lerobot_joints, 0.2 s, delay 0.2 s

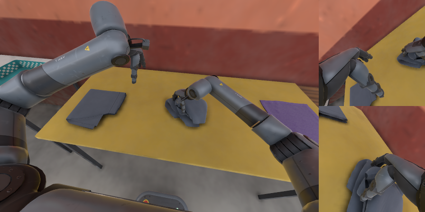R joints 48 39 -46 84 -129 59 -165, 616 -33 262, 0 -1 -100, 87 50 0, 93, tips 17 -8 123, 29 100 125, 6 101 125, -17 101 121. L joints 54 67 -33 129 61 -94 63, 546 167 510, 0 0 -100, -100 0 0, 96, tips 17 13 122, 29 -106 123, 6 -107 125, -18 -107 121. Torso joints 648. Base. Head 9 49. Camera 128 12 789, 65 10 -75, 15 -99 0
{"right_j1.pos": 48.5, "right_j2.pos": 39.1, "right_j3.pos": -45.7, "right_j4.pos": 84.0, "right_j5.pos": -129.2, "right_j6.pos": 59.2, "right_j7.pos": -165.1, "right_grip.pos": 97, "right_thumb_x.pos": 17.0, "right_thumb_y.pos": -8.5, "right_thumb_z.pos": 123.1, "right_index_x.pos": 28.5, "right_index_y.pos": 100.5, "right_index_z.pos": 124.7, "right_middle_x.pos": 5.6, "right_middle_y.pos": 101.3, "right_middle_z.pos": 124.5, "right_ring_x.pos": -17.4, "right_ring_y.pos": 100.8, "right_ring_z.pos": 121.1, "left_j1.pos": 54.1, "left_j2.pos": 66.8, "left_j3.pos": -33.3, "left_j4.pos": 129.1, "left_j5.pos": 60.6, "left_j6.pos": -94.1, "left_j7.pos": 63.5, "left_grip.pos": 100, "left_thumb_x.pos": 16.8, "left_thumb_y.pos": 12.6, "left_thumb_z.pos": 122.0, "left_index_x.pos": 29.1, "left_index_y.pos": -105.9, "left_index_z.pos": 123.5, "left_middle_x.pos": 5.6, "left_middle_y.pos": -106.9, "left_middle_z.pos": 124.6, "left_ring_x.pos": -18.0, "left_ring_y.pos": -107.0, "left_ring_z.pos": 121.0, "t1.pos": 648.3, "forward.pos": 0.0, "left.pos": 0.0, "turn_left.pos": 0.0, "pan.pos": 8.6, "tilt.pos": 48.7}

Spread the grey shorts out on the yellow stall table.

{"right_j1.pos": 48.5, "right_j2.pos": 39.1, "right_j3.pos": -45.7, "right_j4.pos": 84.0, "right_j5.pos": -129.1, "right_j6.pos": 59.2, "right_j7.pos": -165.1, "right_grip.pos": 79, "right_thumb_x.pos": 17.1, "right_thumb_y.pos": 0.3, "right_thumb_z.pos": 123.9, "right_index_x.pos": 27.1, "right_index_y.pos": 90.3, "right_index_z.pos": 124.6, "right_middle_x.pos": 5.6, "right_middle_y.pos": 93.0, "right_middle_z.pos": 124.5, "right_ring_x.pos": -17.1, "right_ring_y.pos": 92.4, "right_ring_z.pos": 121.1, "left_j1.pos": 54.1, "left_j2.pos": 66.8, "left_j3.pos": -33.3, "left_j4.pos": 129.1, "left_j5.pos": 60.6, "left_j6.pos": -94.1, "left_j7.pos": 63.5, "left_grip.pos": 100, "left_thumb_x.pos": 16.8, "left_thumb_y.pos": 12.6, "left_thumb_z.pos": 122.0, "left_index_x.pos": 29.1, "left_index_y.pos": -105.9, "left_index_z.pos": 123.5, "left_middle_x.pos": 5.6, "left_middle_y.pos": -106.9, "left_middle_z.pos": 124.6, "left_ring_x.pos": -18.0, "left_ring_y.pos": -107.0, "left_ring_z.pos": 121.0, "t1.pos": 648.3, "forward.pos": 0.2, "left.pos": 0.0, "turn_left.pos": 0.0, "pan.pos": 8.7, "tilt.pos": 48.6}
